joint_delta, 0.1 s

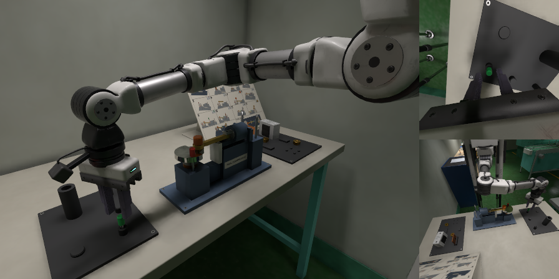R joints 9 86 -98 111 83 -84 158, 558 334 65, 0 0 -100, 83 56 0, 33. Torso joints 688. Base. Camera 123 402 382, 75 -54 -38, -59 -81 -2

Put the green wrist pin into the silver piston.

R499484483495478510500500
